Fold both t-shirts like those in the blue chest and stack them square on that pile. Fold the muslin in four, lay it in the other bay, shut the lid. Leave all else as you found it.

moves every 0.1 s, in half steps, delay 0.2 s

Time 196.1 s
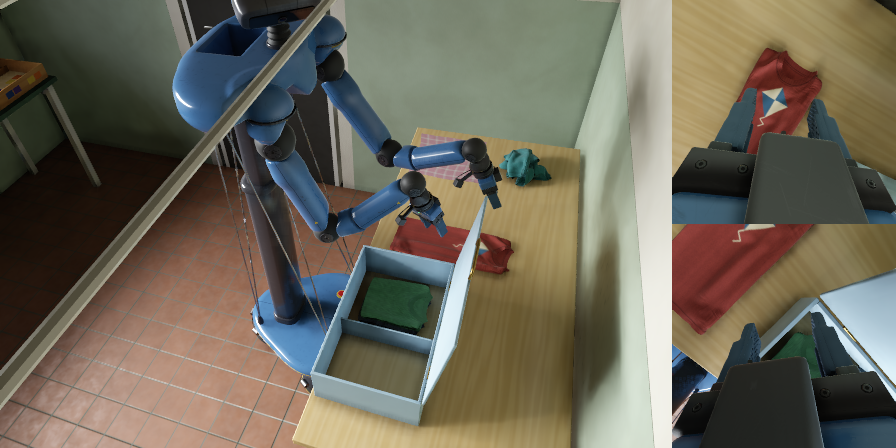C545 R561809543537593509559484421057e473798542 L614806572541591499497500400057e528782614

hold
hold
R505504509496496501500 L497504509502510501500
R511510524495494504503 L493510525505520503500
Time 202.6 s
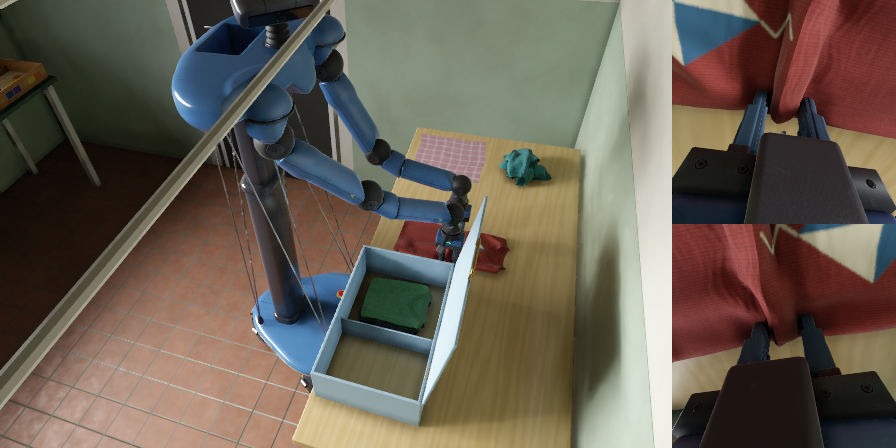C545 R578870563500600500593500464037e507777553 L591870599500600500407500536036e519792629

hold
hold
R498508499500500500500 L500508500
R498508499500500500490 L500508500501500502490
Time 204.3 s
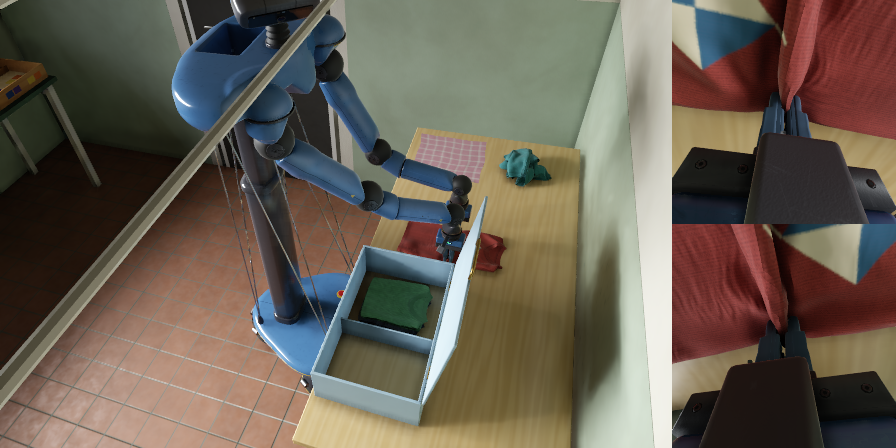C545 R578870563501600501593500464009e507777553 L591870599500600500407500536007e520792629

hold
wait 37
R498490501498498499500 L501490502500500500500
R498472501497498497500 L501472502499498496500
R498458501498498494500 L500458500498498494500
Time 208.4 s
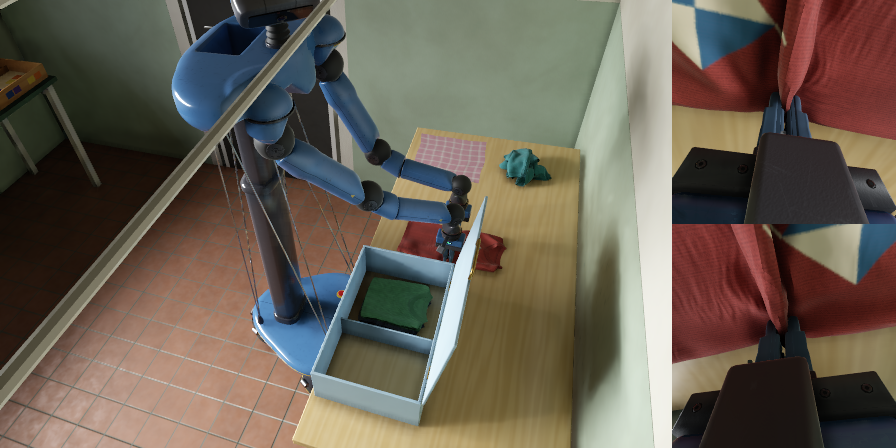C545 R578870563501600501593500464009e507777553 L591870599501600500407501536007e519792629

R496452499498498494500 L498450501498498494500
R494448500498498494500 L498446501496498495500
R496446501496498493500 L496446501496500493500
R498444501495500491500 L498446501497500490500
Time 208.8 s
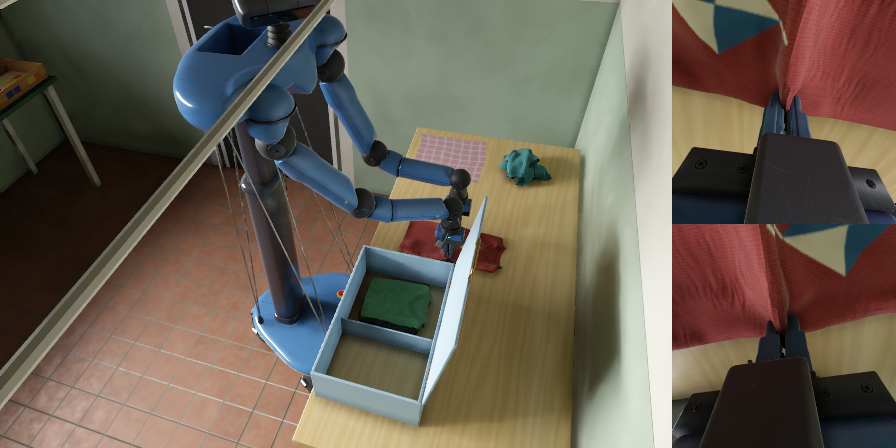C545 R578862563504600499594496465009e499784552 L591862599504600499406504535007e515794631

R498442501497500488500 L500444500497500488500
R496440501496500487500 L498440501496500487500
R494438502494500485500 L494438502496500487500
R494438502494500485500 L494438502494500487500
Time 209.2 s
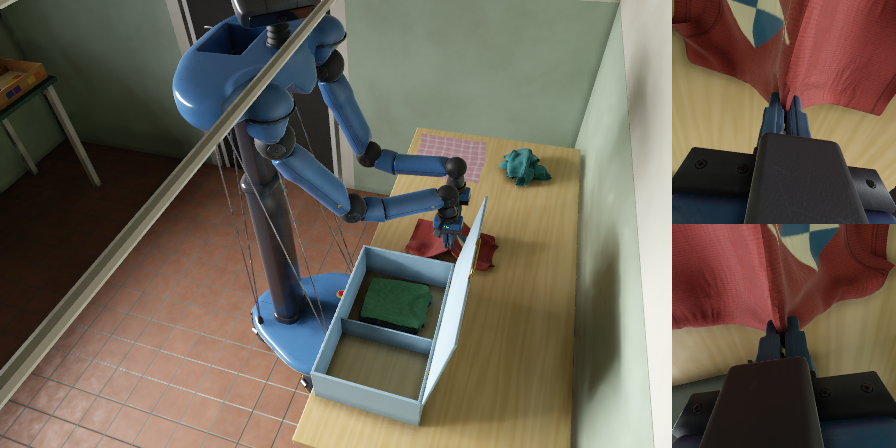C545 R577848563513599496593487466009e490790552 L591848600513599496407514534007e509797633

R494438502496500487500 L492438502494500485500
R492438502496500487500 L495438504495500485500
R492440502494500485500 L494440502495500485500
R493442504494500485500 L492440502494500485500
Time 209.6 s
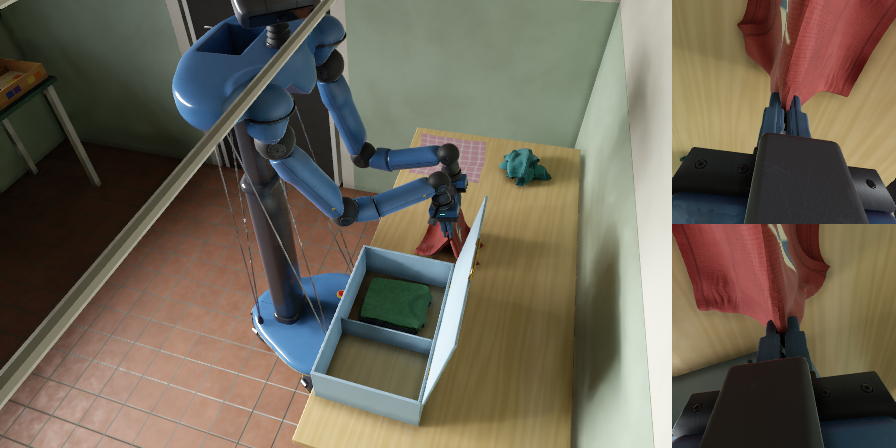C545 R576834564523597492591475466009e485793553 L589834600524597491409525534007e504799635

R490442503494500485500 L490442503494500485500
R490442503494500485500 L491444505496500487500
R490446503496500487500 L490446503496500487500
R490450503496500487500 L490450503494500487500
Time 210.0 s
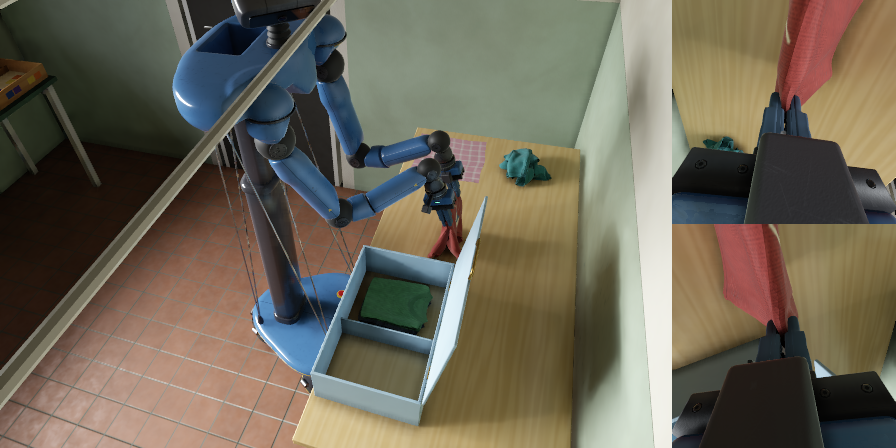C545 R574822564533594488588465468009e482794554 L588822600533593488412535532007e501800636

R490454503494500487500 L488454503494500487500
R491456505494500487500 L488456503497500488500
R491460505497500488500 L490460503497500490500
R492478502498500494500 L494476502498500492500
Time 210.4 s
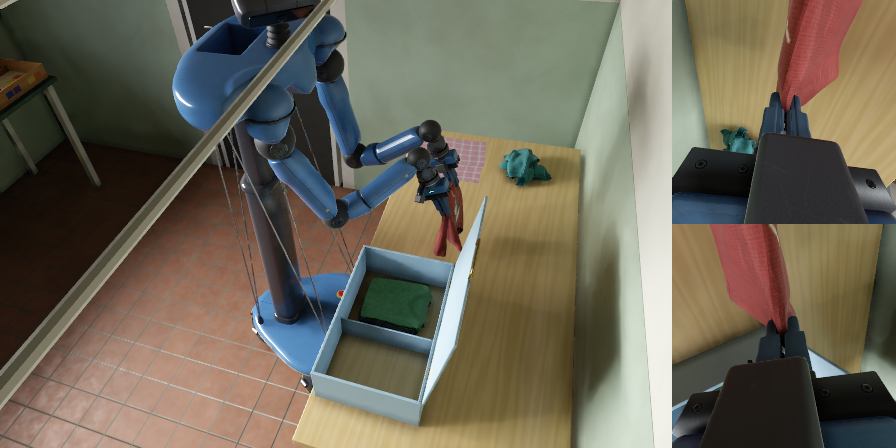C545 R572811565542589485584455469009e479795555 L586811601542589484416545531007e498801638

R498494499
hold
hold
hold
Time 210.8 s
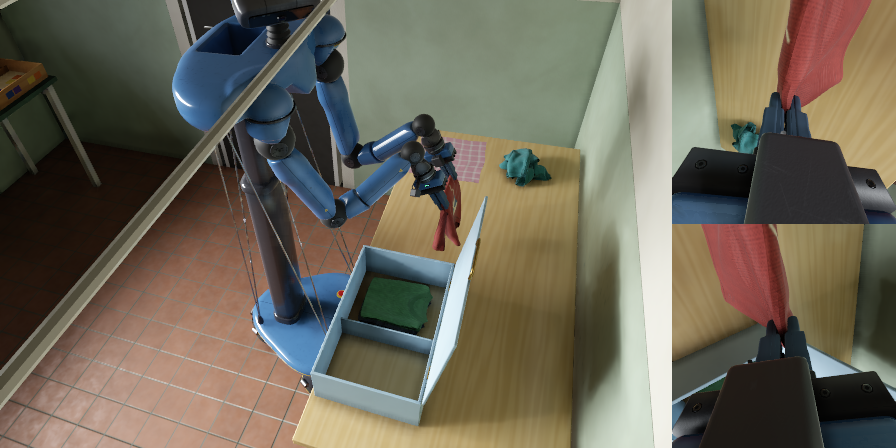C545 R571805565547587483581450470009e478796555 L584805602547587483419550530007e497801638

hold
R499498502 L501498502
hold
hold
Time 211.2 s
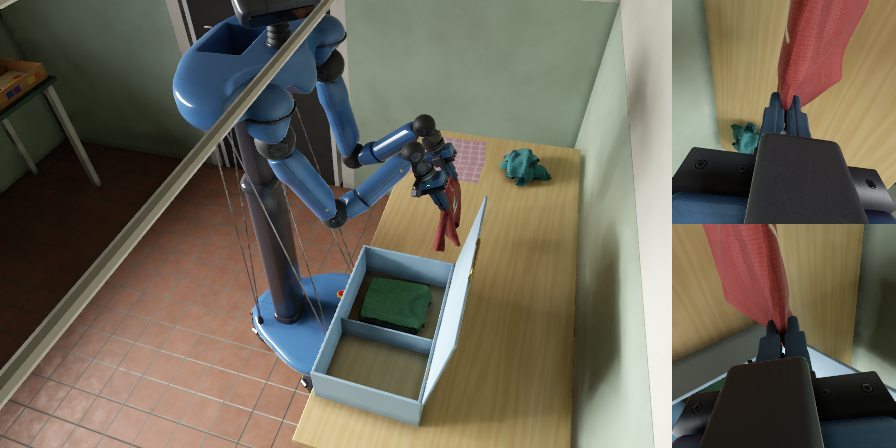C545 R571805565547587483581450470009e478796555 L584805602547587483419550530007e497801638

hold
hold
L498500501
hold
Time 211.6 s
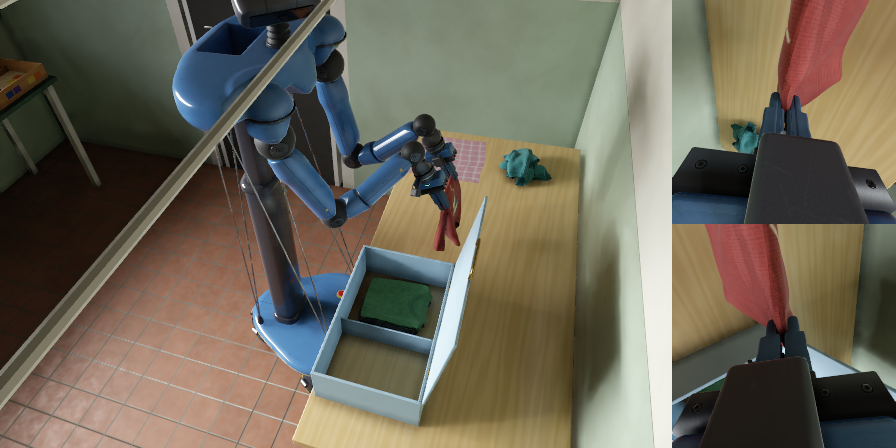C545 R571805566547587483581450470009e478796555 L584805602547587483419550530007e497801638

hold
hold
hold
hold
